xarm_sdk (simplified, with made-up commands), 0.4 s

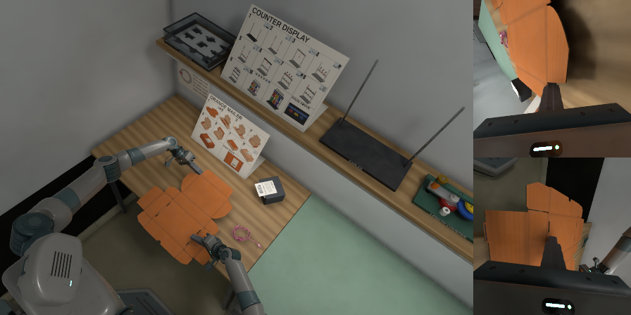R 525 -19 842, -2 82 -57, 0 57 82, 0. L 804 181 850, 22 -75 -63, 0 64 -77, 0. Base. Camera 145 -397 2308, 49 30 -82, 64 -76 11
right.set_servo_cartesian([524.5, -18.9, 842.4, 125.0, -0.4, -179.0])
right.set_gripper_position(0)
left.set_servo_cartesian([803.9, 180.7, 850.1, -129.4, 7.9, -170.2])
left.set_gripper_position(0)
base.move(0.0, 0.0, 0.0)

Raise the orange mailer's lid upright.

right.set_servo_cartesian([525.5, -17.8, 836.5, 124.9, -0.2, -179.3])
right.set_gripper_position(1)
left.set_servo_cartesian([803.8, 181.3, 850.1, -129.3, 7.9, -170.1])
left.set_gripper_position(1)
